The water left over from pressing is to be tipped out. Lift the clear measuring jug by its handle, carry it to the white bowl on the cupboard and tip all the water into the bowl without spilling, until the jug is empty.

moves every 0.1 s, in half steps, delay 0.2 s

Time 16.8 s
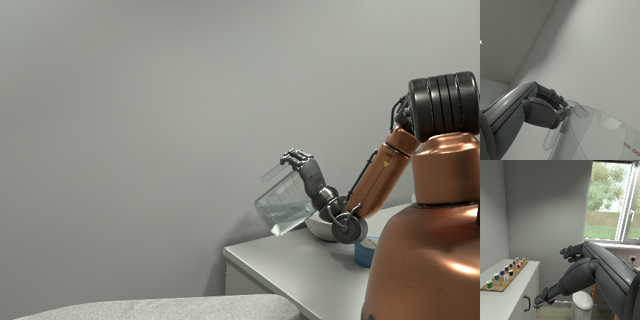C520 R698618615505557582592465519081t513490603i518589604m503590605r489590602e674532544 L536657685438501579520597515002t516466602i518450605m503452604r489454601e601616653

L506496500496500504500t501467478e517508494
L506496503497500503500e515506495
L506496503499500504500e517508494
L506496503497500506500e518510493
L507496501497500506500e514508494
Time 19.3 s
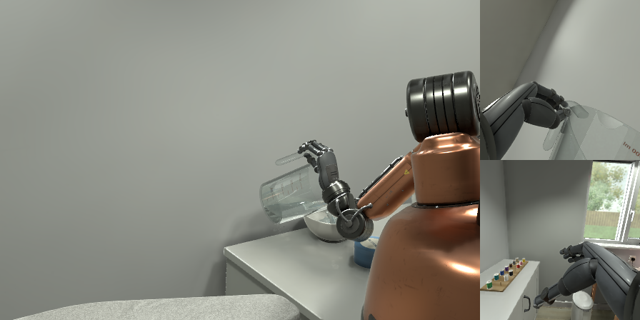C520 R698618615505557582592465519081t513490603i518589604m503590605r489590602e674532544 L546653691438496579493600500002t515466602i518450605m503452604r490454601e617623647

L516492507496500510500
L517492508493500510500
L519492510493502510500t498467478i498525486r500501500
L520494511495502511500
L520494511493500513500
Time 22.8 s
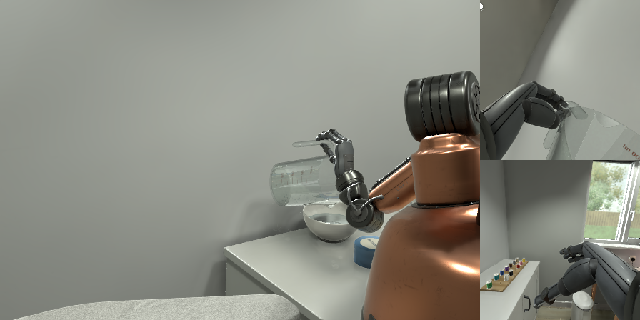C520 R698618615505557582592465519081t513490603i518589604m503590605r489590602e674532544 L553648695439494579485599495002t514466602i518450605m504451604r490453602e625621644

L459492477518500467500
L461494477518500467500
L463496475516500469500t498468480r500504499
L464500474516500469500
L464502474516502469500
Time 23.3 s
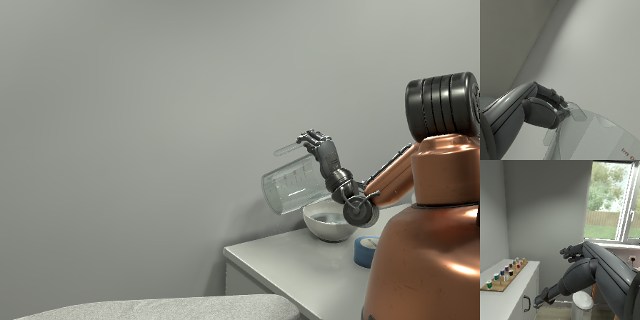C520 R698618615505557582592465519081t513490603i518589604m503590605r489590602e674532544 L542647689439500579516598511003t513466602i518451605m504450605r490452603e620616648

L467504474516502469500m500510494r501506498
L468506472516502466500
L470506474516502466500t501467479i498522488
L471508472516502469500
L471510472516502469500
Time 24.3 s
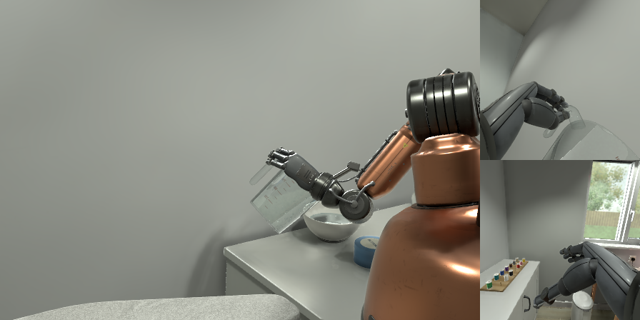C520 R698618615505557582592465519081t513490603i518589604m503590605r489590602e674532544 L527652675446511583567566534003t510467603i518453604m504450604r490450603e613607653

L474520469516504466500
L477520469515504467500
L477522469515504467500t505466478i498520489r501509496
L475524468515502467500
L474526467515502467500
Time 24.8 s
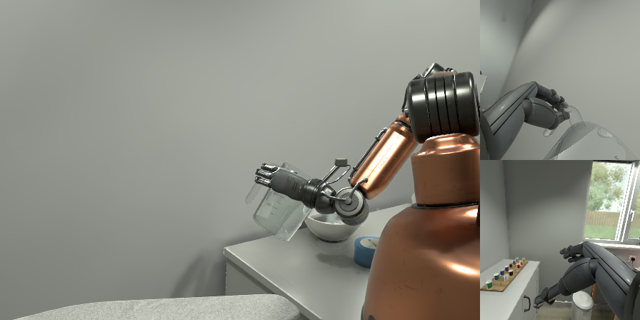C520 R698618615505557582592465519081t513490603i518589604m503590605r489590602e674532544 L520659666454515588586533539003t510467603i518453604m504450604r490449603e606605655

L472532468516504466500
L474538467515504467500
L475550468511504477500
L478558474507504484500t507465478i498518490m499510495r500509496
L484554482
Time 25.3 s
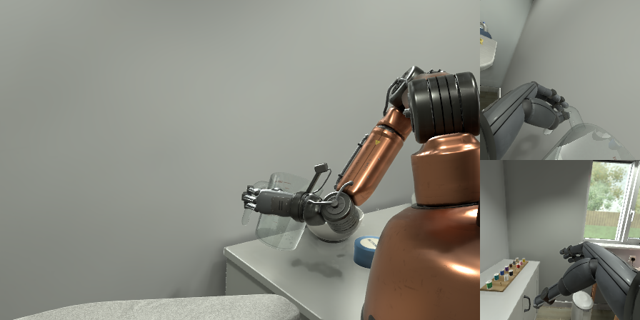C520 R698618615505557582592465519081t513490603i518589604m503590605r489590602e674532544 L513669657461515591592503539003t510468603i518454604m504450604r490449603e595610656

L491546489
L497534494
L500524497
L501520499t508465478i499520489m501509496r501507497
L499516499
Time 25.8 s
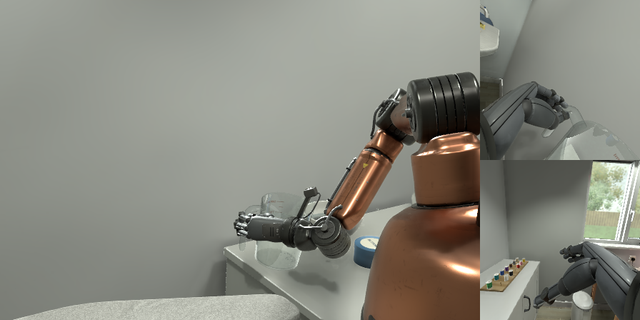C520 R698618615505557582592465519081t513490603i518589604m503590605r489590602e674532544 L511680655463515591593500538003t510467603i517453604m502450604r489450602e591619653

L499510499t507468480i499519490m501508497r501505498
Lt505474486i499516493m501505498r501503499
L500500500501502499500t504475487i499515493
hold
L500498500500500500500t506472484i501519490m501507497
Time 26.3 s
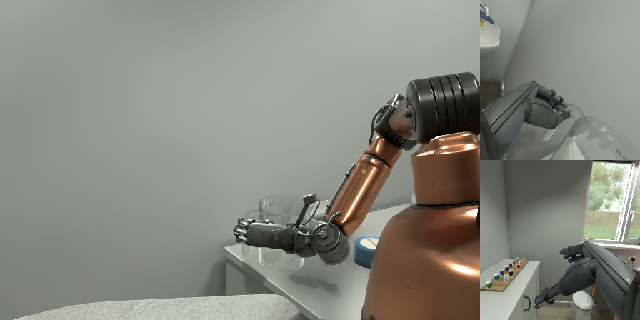C520 R698618615505557582592465519081t513490603i518589604m503590605r489590602e674532544 L511683655463515592593499538004t511467603i515451604m503450604r489451602e590621652

Lt507469481i502522488m501508496r500504499
Lt508466478i501523487m501509496
Lt505471483i498518491m500507496
Lt503478489i499513494m500505498r501503499
Lt501490496i499506498m500502499r500501499
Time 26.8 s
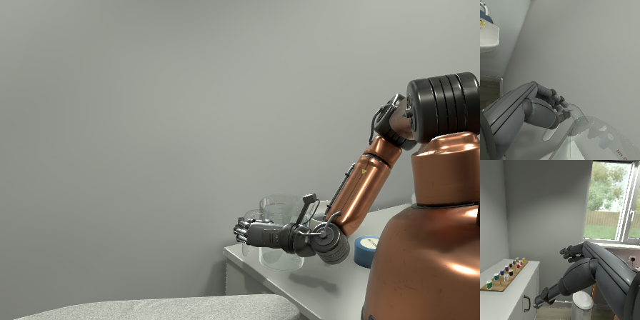C520 R698618615505557582592465519081t513490603i518589604m503590605r489590602e674532544 L511683655463516592593499538003t512467603i518452604m503451604r489451602e590621652

L501500499t499500500i499500500m501500500r500499500
Lt500502500i499498500m500498500r500497500
L500500500t500504500i500496500m500496500r500495500
Lt501512500i500488500m500488500r500490500
Lt501513500i499487500r500491500
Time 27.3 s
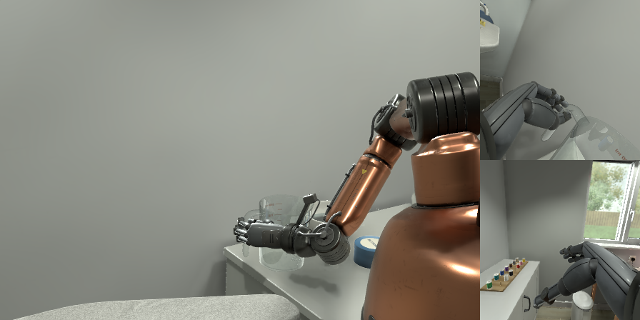C520 R698618615505557582592465519081t513490603i518589604m503590605r489590602e674532544 L511683654463515592593499538008t512470604i519450605m503449604r489449602e590621652

Lt501509501i499493501m500494501
Lt500504501
hold
hold
L500502500
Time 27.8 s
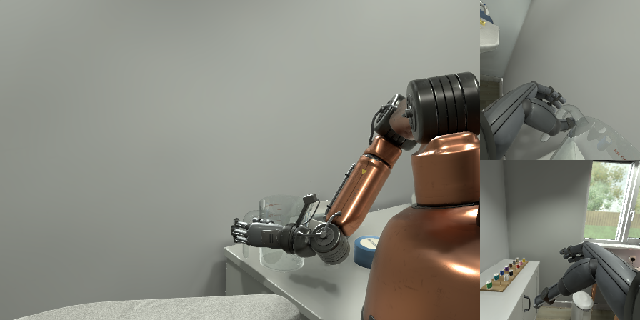C520 R698618615505557582592465519081t513490603i518589604m503590605r489590602e674532544 L511683655463515592593499538031t513482604i518439606m503439605r489439602e590621652

hold
L499504499
L499504499
L501506499
L501506499
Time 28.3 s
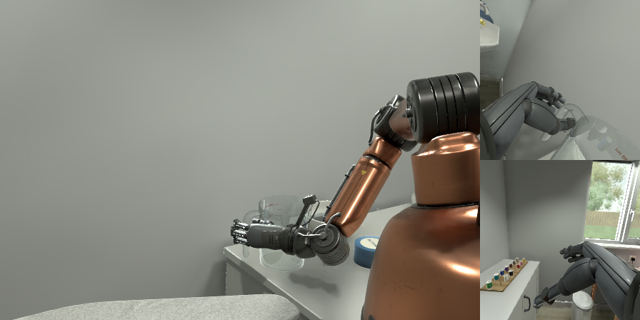C520 R698618615505557582592465519081t513490603i518589604m503590605r489590602e674532544 L511684655463515592593499538030t513482605i518439606m503439605r489439602e590622652

L500504500
L500504500
L503502494
L507500484
L512498467e513514493
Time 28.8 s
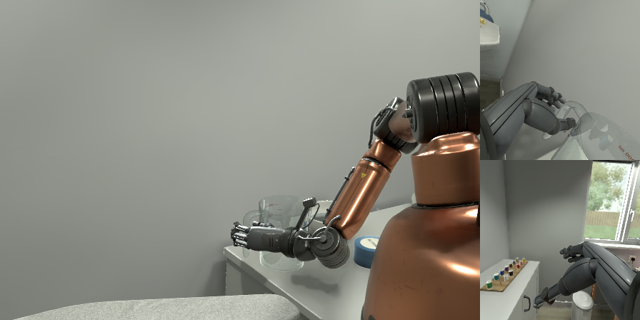C520 R698618615505557582592465519081t513490603i518589604m503590605r489590602e674532544 L511685654463515592593499538030t513482605i518439606m503439605r489439602e590623652

L520498450
L523484439496500499500
L523466436491500497500
L517452444489500495500
L512444456486500495500
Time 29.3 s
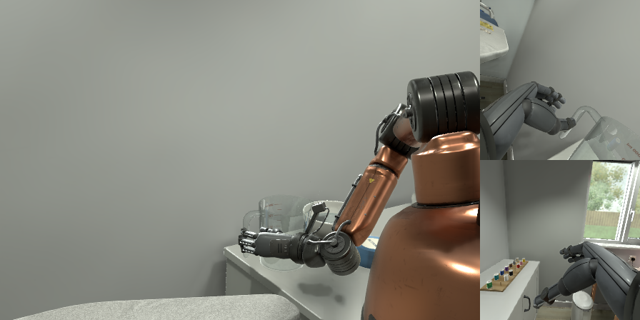C520 R698618615505557582592465519081t513490603i518589604m503590605r489590602e674532544 L516682641463519591593500538030t513482605i518439606m503439605r489439602e593625650

L506452470487500496500
L504468482491500497500
L501484493
L501494499499500499500
hold
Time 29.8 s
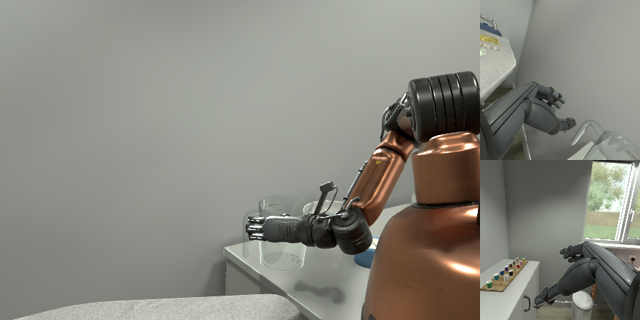C520 R698618615505557582592465519081t513490603i518589604m503590605r489590602e674532544 L518672633464529589593500538030t513482605i518439606m503439605r489439602e595620652

hold
L499500499
hold
hold
L500500500
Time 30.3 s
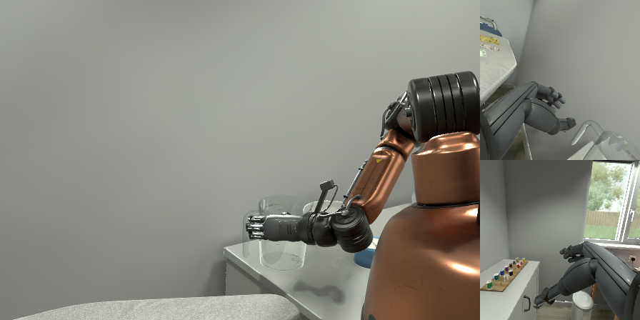C520 R698618615505557582592465519081t513490603i518589604m503590605r489590602e674532544 L518672633464529589593499538030t513482605i518439606m503439605r489439602e595620653

hold
hold
hold
hold
hold
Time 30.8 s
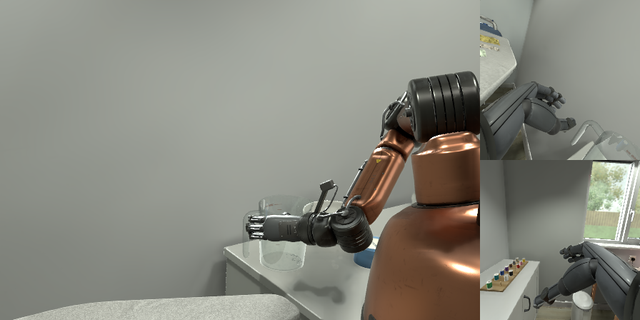C520 R698618615505557582592465519081t513490603i518589604m503590605r489590602e674532544 L518672633464529589593499538030t513482605i518439606m503439605r489439602e595620653

hold
hold
hold
hold
hold
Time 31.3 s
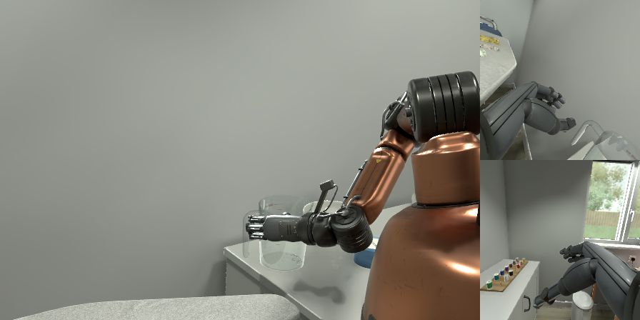C520 R698618615505557582592465519081t513490603i518589604m503590605r489590602e674532544 L518672633464529589593499538030t513482605i518439606m503439605r489439602e595620653

hold
hold
hold
hold
hold
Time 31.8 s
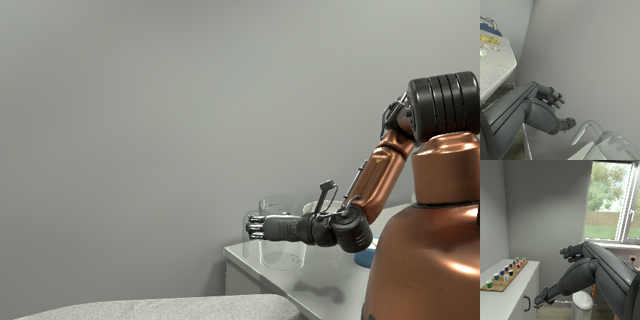C520 R698618615505557582592465519081t513490603i518589604m503590605r489590602e674532544 L518672633464529589593499538030t513482605i518439606m503439605r489439602e595620653

hold
hold
hold
hold
hold
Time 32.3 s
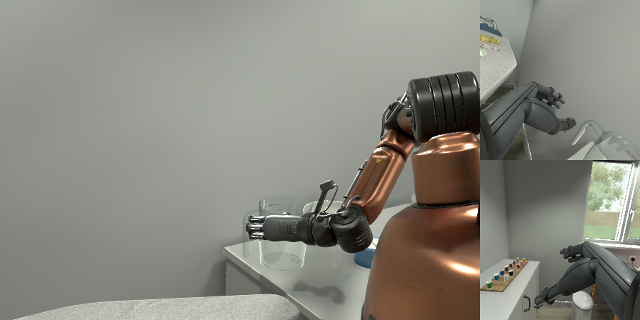C520 R698618615505557582592465519081t513490603i518589604m503590605r489590602e674532544 L518672633464529589593499538030t513482605i518439606m503439605r489439602e595620653

hold
hold
hold
hold
hold
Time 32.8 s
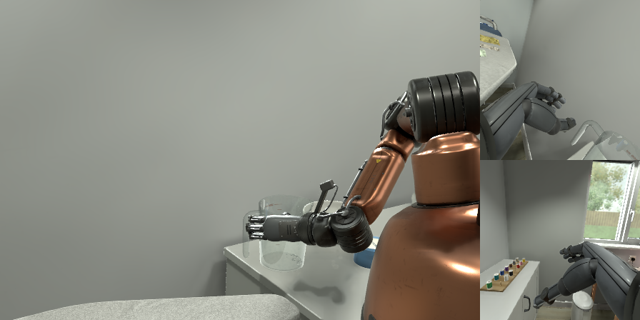C520 R698618615505557582592465519081t513490603i518589604m503590605r489590602e674532544 L518672633464529589593499538030t513482605i518439606m503439605r489439602e595620653

hold
hold
hold
hold
hold
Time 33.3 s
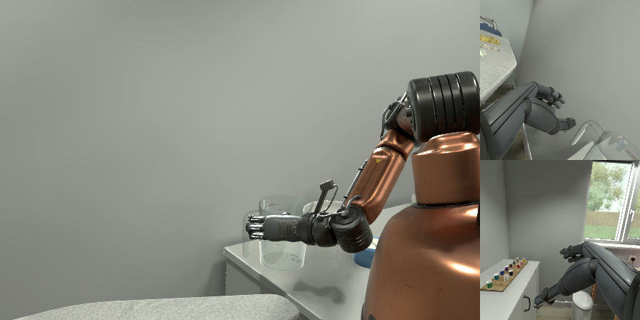C520 R698618615505557582592465519081t513490603i518589604m503590605r489590602e674532544 L518672633464529589593499538030t513482605i518439606m503439605r489439602e595620653

hold
hold
hold
hold
hold
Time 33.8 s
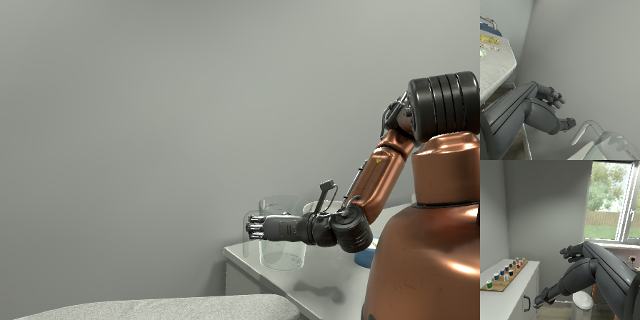C520 R698618615505557582592465519081t513490603i518589604m503590605r489590602e674532544 L518672633464529589593499538030t513482605i518439606m503439605r489439602e595620653

hold
hold
hold
hold
hold
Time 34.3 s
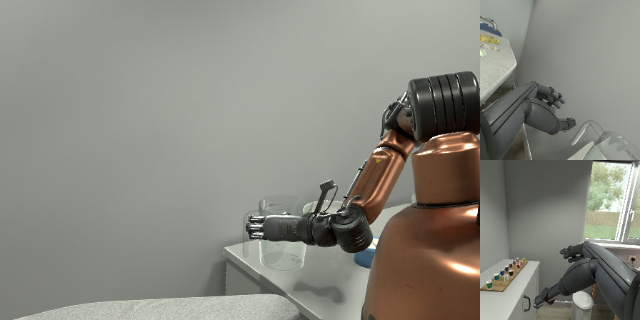C520 R698618615505557582592465519081t513490603i518589604m503590605r489590602e674532544 L518672633464529589593499538030t513482605i518439606m503439605r489439602e595620653

hold
hold
hold
hold
hold
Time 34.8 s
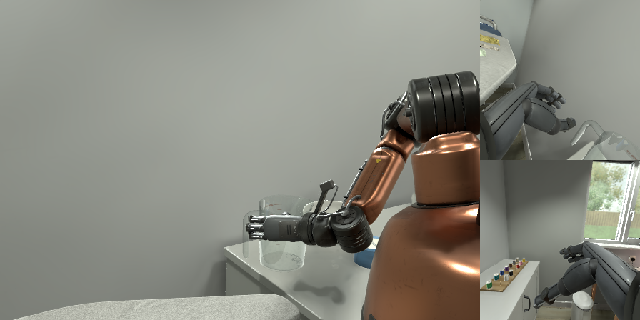C520 R698618615505557582592465519081t513490603i518589604m503590605r489590602e674532544 L518672633464529589593499538030t513482605i518439606m503439605r489439602e595620653

hold
hold
hold
hold
hold
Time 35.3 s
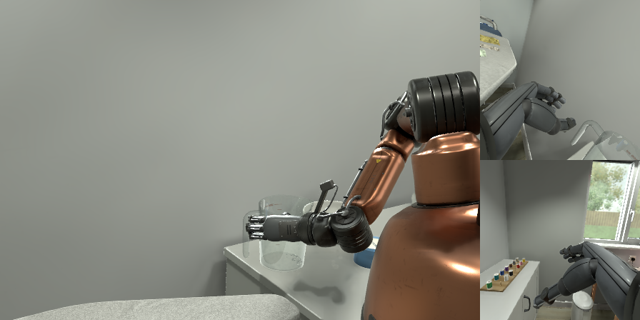C520 R698618615505557582592465519081t513490603i518589604m503590605r489590602e674532544 L518672633464529589593499538030t513482605i518439606m503439605r489439602e595620653

hold
hold
hold
hold
hold
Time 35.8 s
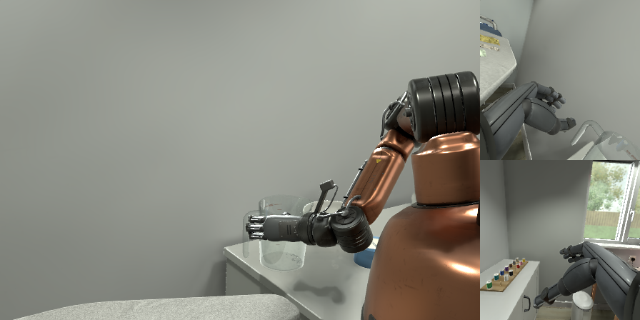C520 R698618615505557582592465519081t513490603i518589604m503590605r489590602e674532544 L518672633464529589593499538030t513482605i518439606m503439605r489439602e595620653

hold
hold
hold
hold
hold
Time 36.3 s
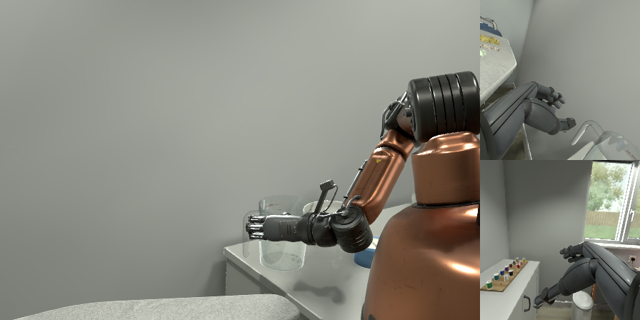C520 R698618615505557582592465519081t513490603i518589604m503590605r489590602e674532544 L518672633464529589593499538030t513482605i518439606m503439605r489439602e595620653

hold
hold
hold
hold
hold
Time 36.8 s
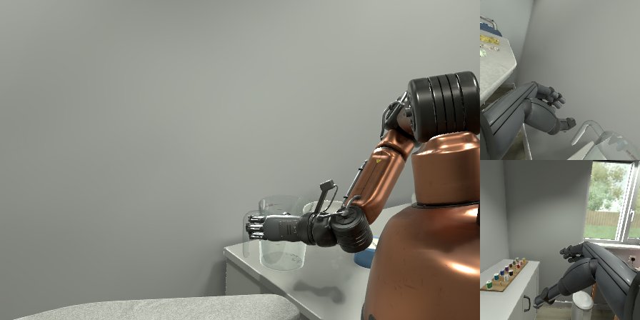C520 R698618615505557582592465519081t513490603i518589604m503590605r489590602e674532544 L518672633464529589593499538030t513482605i518439606m503439605r489439602e595620653

hold
hold
hold
hold
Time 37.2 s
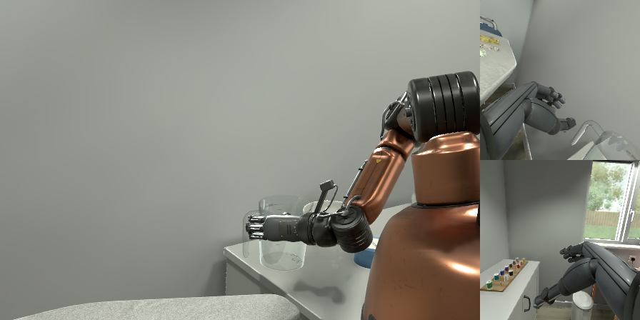C520 R698618615505557582592465519081t513490603i518589604m503590605r489590602e674532544 L518672633464529589593499538030t513482605i518439606m503439605r489439602e595620653

hold
hold
hold
hold
hold
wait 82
done
